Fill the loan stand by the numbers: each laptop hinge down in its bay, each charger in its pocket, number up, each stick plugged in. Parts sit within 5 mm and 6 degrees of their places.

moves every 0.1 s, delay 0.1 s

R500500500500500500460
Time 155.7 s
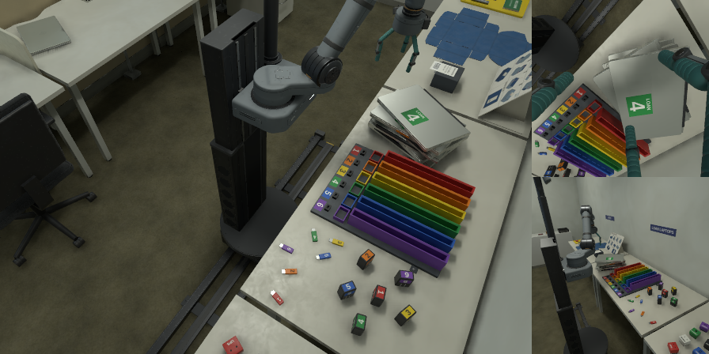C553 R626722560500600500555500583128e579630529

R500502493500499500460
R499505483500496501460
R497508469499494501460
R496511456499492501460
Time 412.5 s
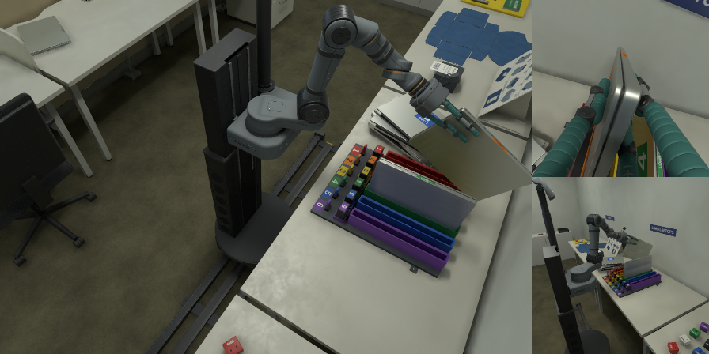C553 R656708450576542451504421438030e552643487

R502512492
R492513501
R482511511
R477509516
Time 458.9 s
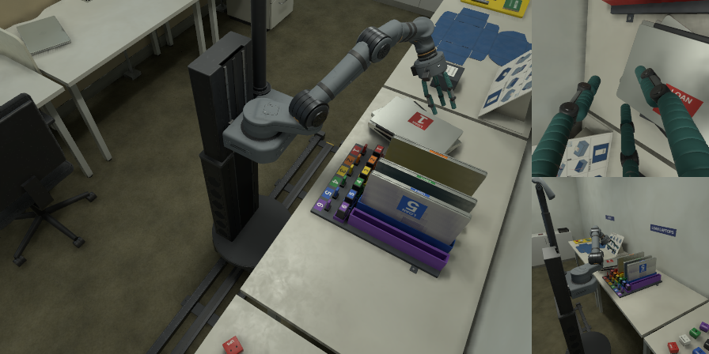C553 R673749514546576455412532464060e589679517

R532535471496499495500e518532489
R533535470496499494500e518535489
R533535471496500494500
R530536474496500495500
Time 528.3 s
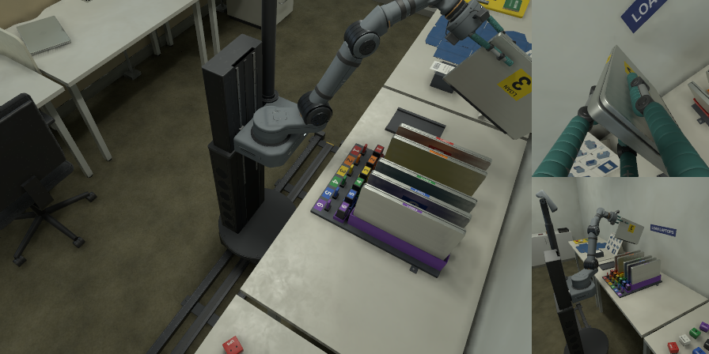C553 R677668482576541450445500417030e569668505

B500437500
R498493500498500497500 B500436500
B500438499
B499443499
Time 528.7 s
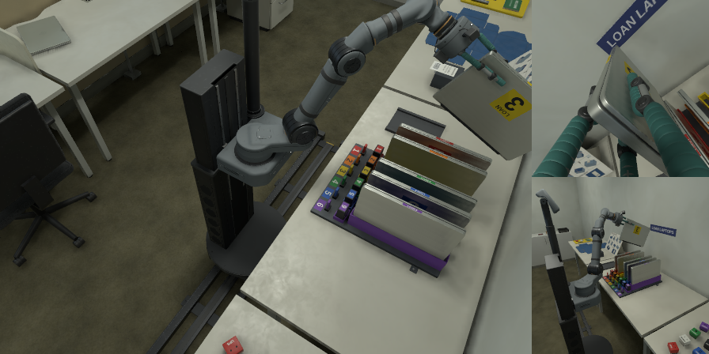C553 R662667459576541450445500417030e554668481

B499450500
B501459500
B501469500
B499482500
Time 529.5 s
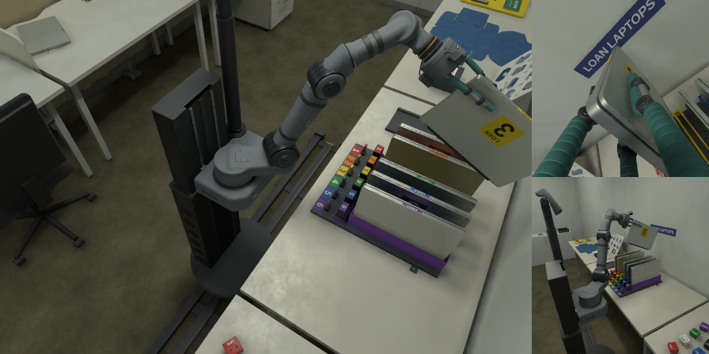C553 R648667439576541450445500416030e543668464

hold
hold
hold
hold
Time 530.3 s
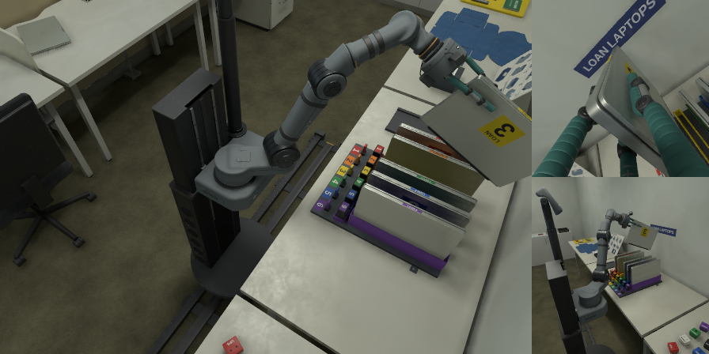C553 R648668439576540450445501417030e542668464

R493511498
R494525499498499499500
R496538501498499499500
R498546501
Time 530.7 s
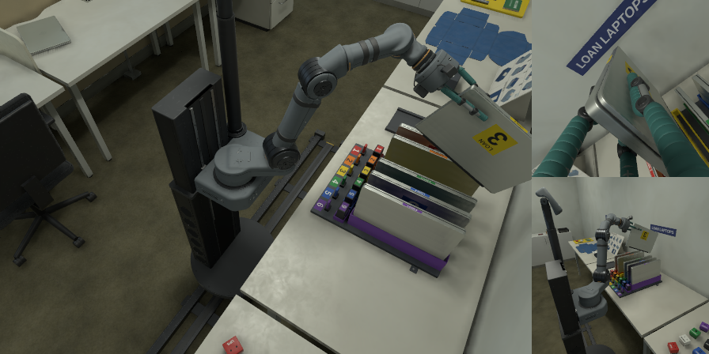C553 R647681438578539450446501416030e533664460

R498545501
R498545501
R498542501
R498533500
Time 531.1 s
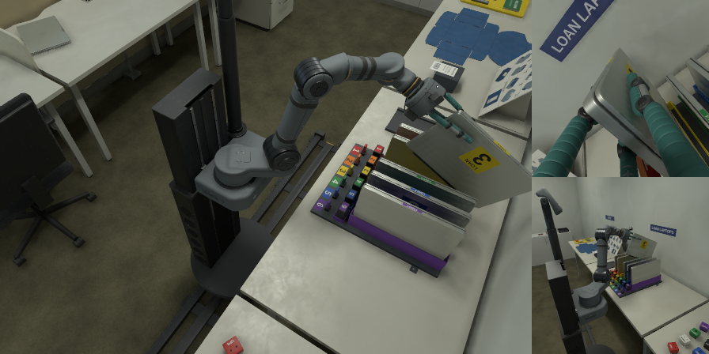C553 R647702438578539450446501416030e533664459

R498520501
R497507501
hold
hold
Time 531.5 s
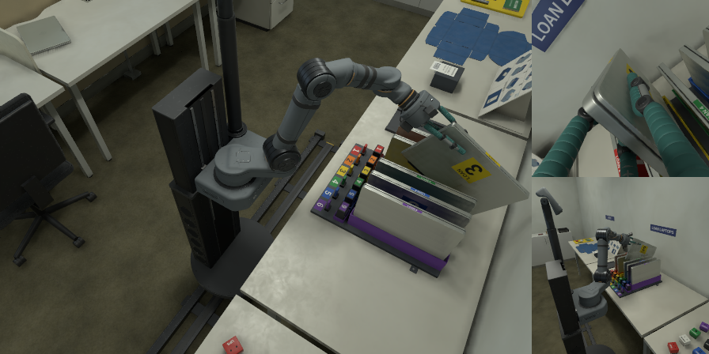C553 R647709438577540450446500416030e534665459

hold
hold
hold
R498493500
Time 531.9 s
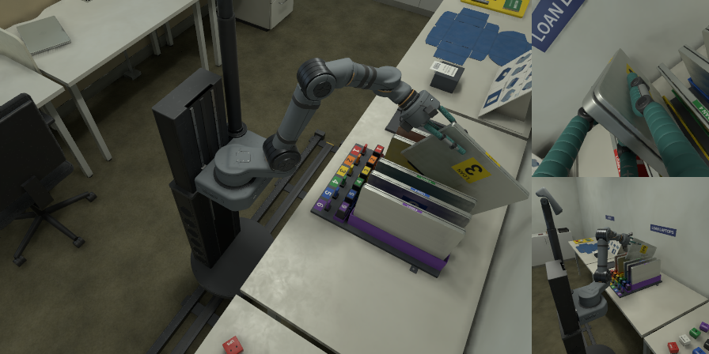C553 R647709438577540450445500416030e534665459

R498492500
hold
hold
R499496500
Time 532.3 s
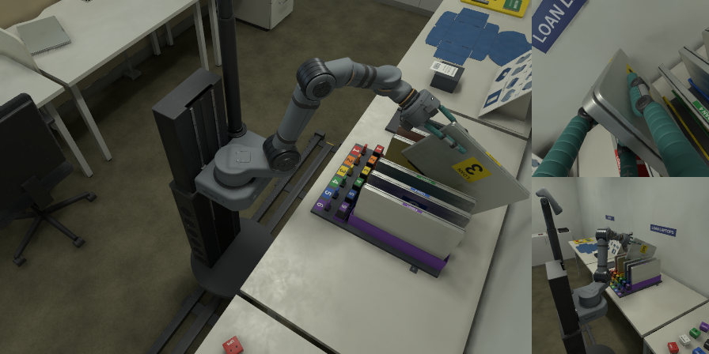C553 R647708438577540450445500416030e534665459

R505500496
R510506493
R505511495
R495513502
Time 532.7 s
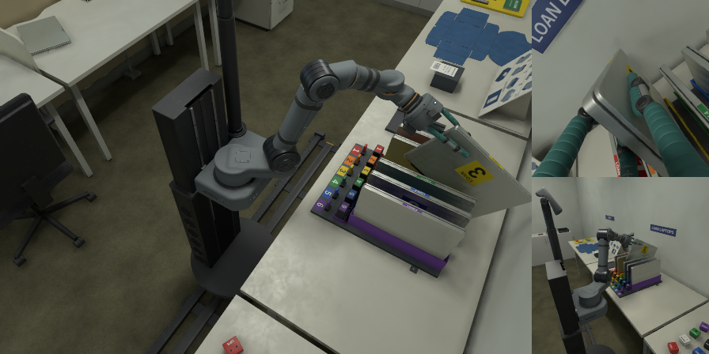C553 R650714436577539450445500416030e537666459

R484510511
R477508515
R476511516500501502500
R476514515
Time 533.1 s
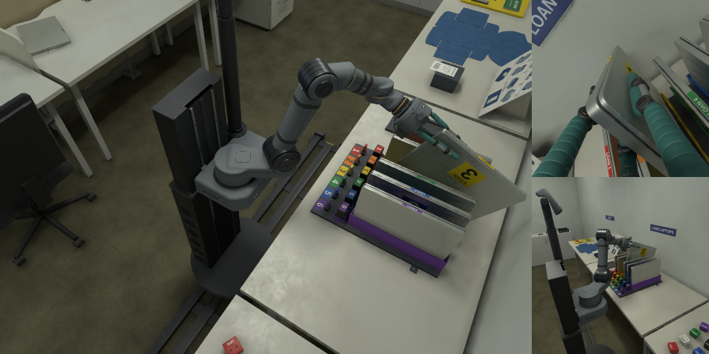C553 R642718441578537449445500416031e534665461

R477515514
R477516513
R479517511
R481518512501500502500
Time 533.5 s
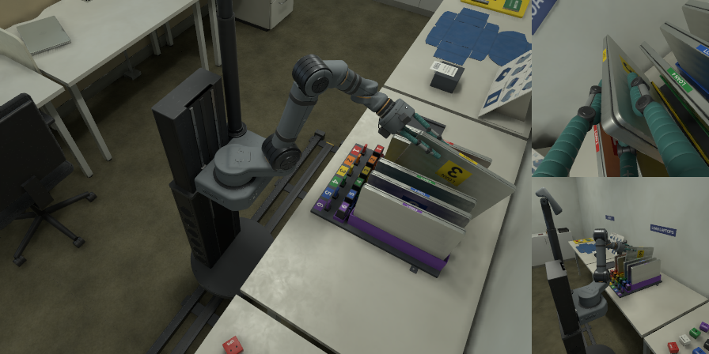C553 R633725447578537449445500416031e532664464

R483517510
R486515508
R489513506
R490512506
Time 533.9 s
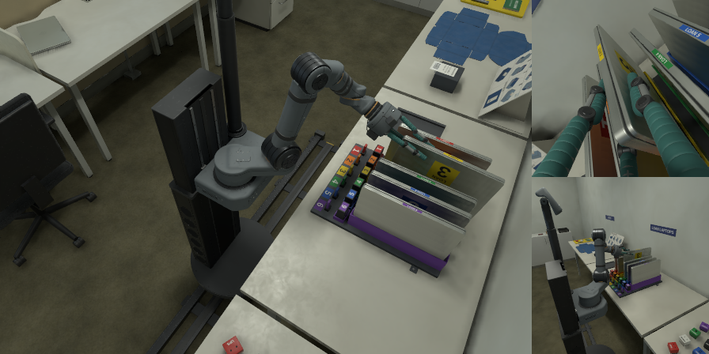C553 R627731451578537449445500416031e532665467

R488510507
R485507508
R482502510
R480499512
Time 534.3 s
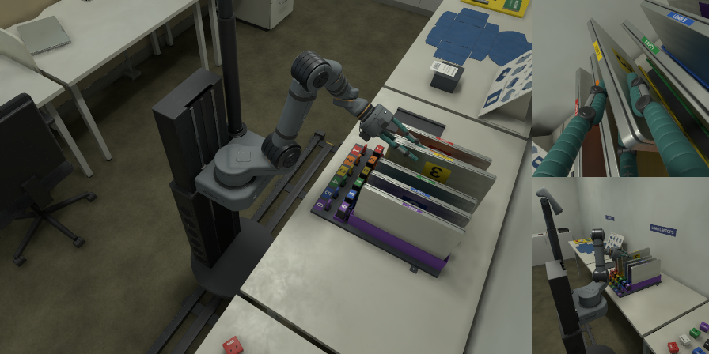C553 R622736454577538449445500416031e530664469

R481497512
R484497511
R488496508
R492496506
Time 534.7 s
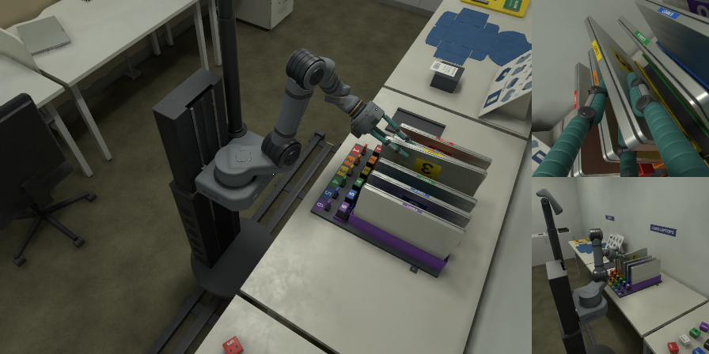C553 R616735458577538449445500416031e527664471

hold
hold
R500501500502500503500
R504505498504500505500
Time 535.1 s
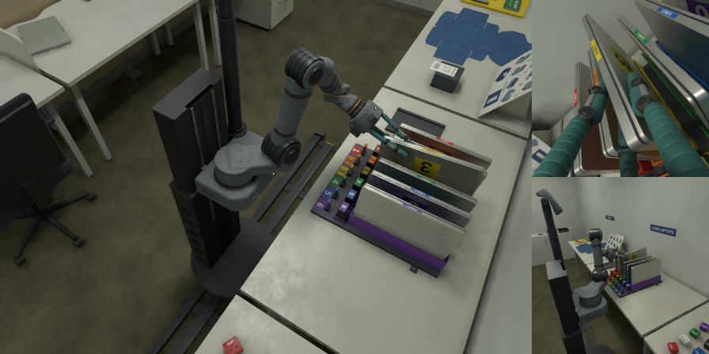C553 R617737457576542450445500416030e527664470

R506509496505500507500
R506511496504500507500
R502513499503500505500
R499514501502500503500
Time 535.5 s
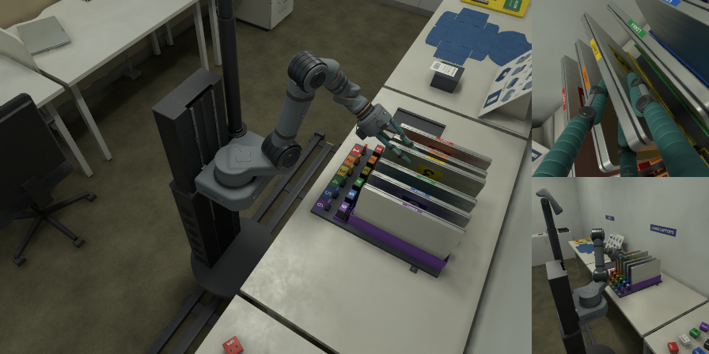C553 R621742455572551453445500416030e530664467

R497511502501500503500
R497508502
hold
R496499502500500501500
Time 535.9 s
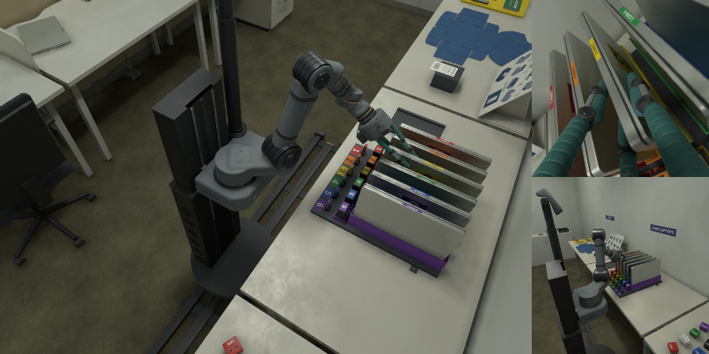C553 R621746455571553454445500416030e532665468

hold
hold
R498500501501500501529
hold
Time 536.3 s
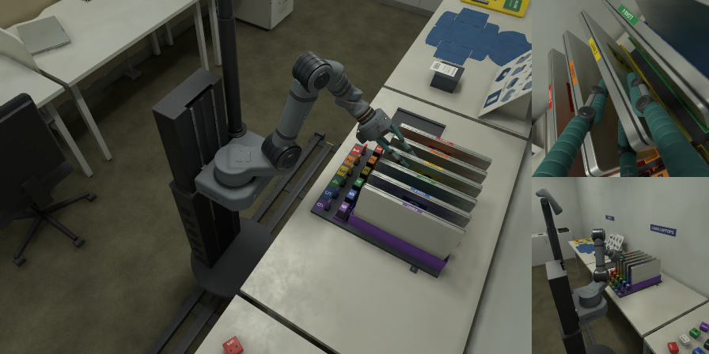C553 R620746456570554454445500416036e532665468

hold
hold
hold
hold
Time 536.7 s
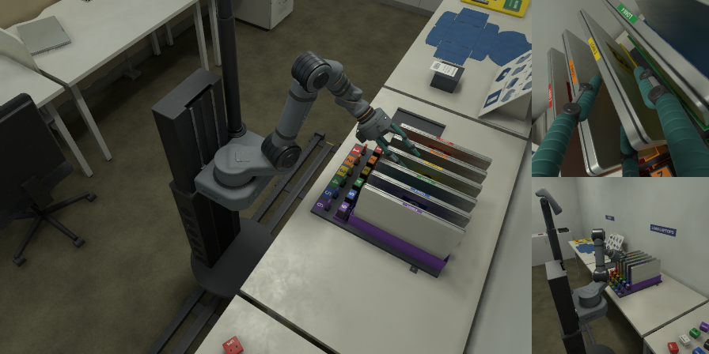C553 R620746456570555454445500416060e532665468

hold
hold
hold
hold
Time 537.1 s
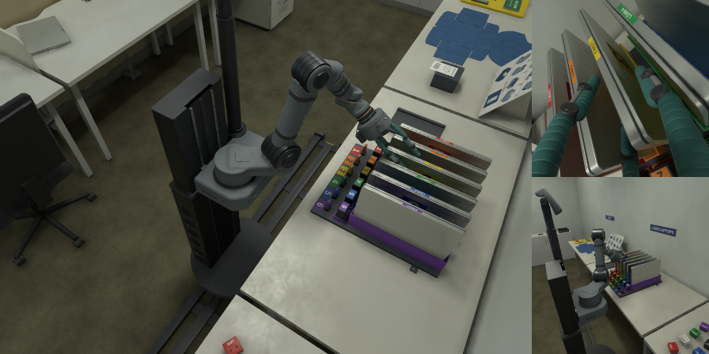C553 R620746455570555454445500416060e532665468

R501501500
R502502500
R501502500
hold
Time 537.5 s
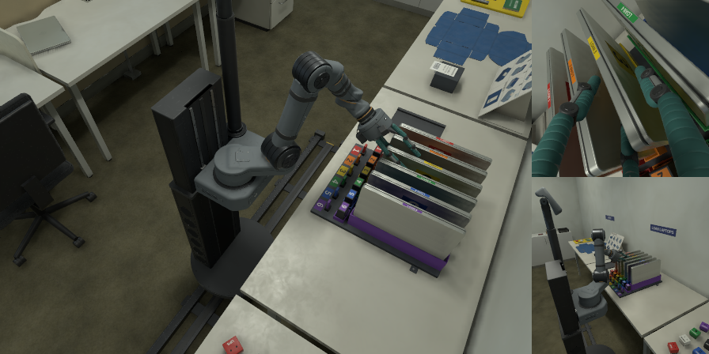C553 R621747455570555454445500416060e533665468

hold
hold
hold
R500488500
R500475500
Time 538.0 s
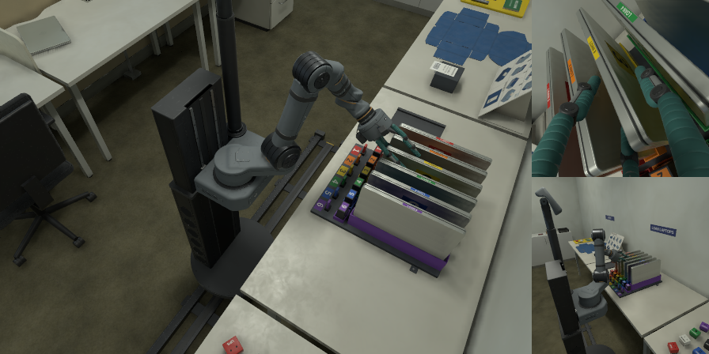C553 R620747455570555454445500416060e532665467

R499462500
R498454500
R494450504
R489452507
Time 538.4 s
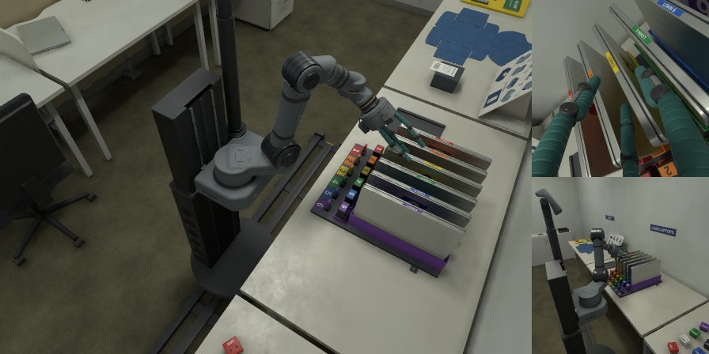C553 R620729456570555454445500416060e521662463

R484454511
R481459513
R482468511
R487477508
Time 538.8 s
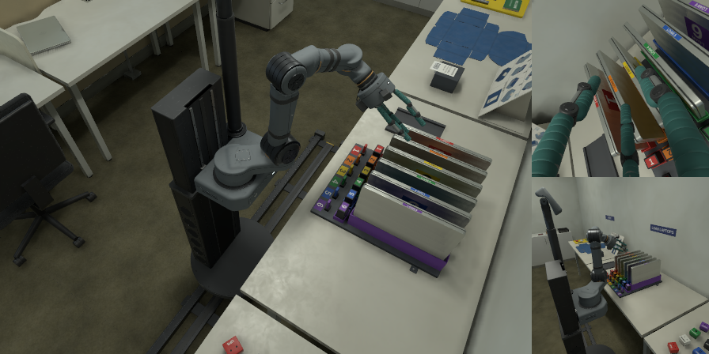C553 R612710461570555455446500416060e512661461

R494488504
hold
hold
hold
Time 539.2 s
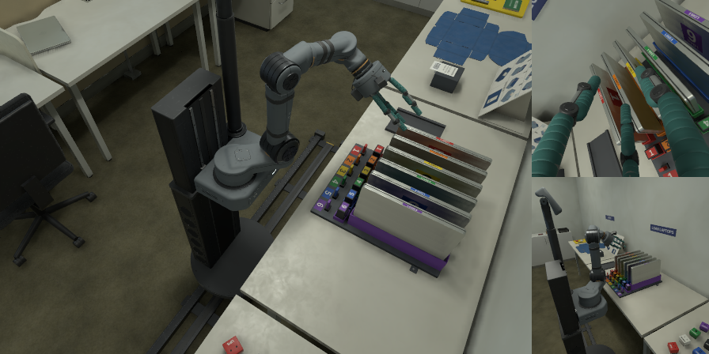C553 R610706462570555454445500416060e510661462

hold
hold
hold
hold
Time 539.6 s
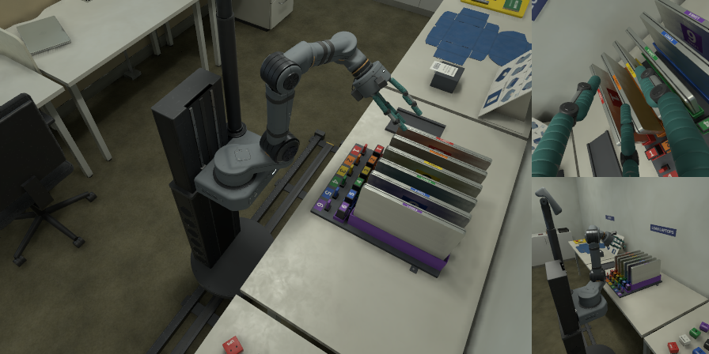C553 R610706462570555454445500416060e511661462

hold
hold
hold
hold
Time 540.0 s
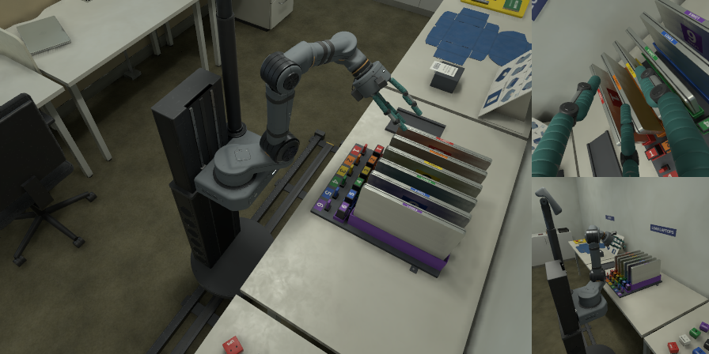C553 R610706462570555454445500416060e511661462

done
